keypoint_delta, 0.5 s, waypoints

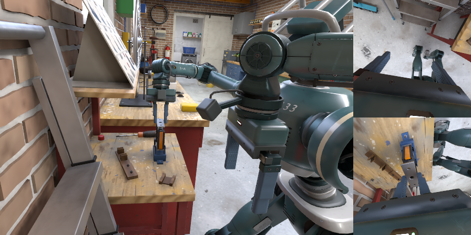R -44 289 818, 5 94 -34, 99 0 13, 28. L 128 217 329, 0 100 0, -13 0 99, 110. Base. Camera 444, 2 32 95, 100 -6 0

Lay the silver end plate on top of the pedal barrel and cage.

R500517500505500500496500499 L500500500 B500500500
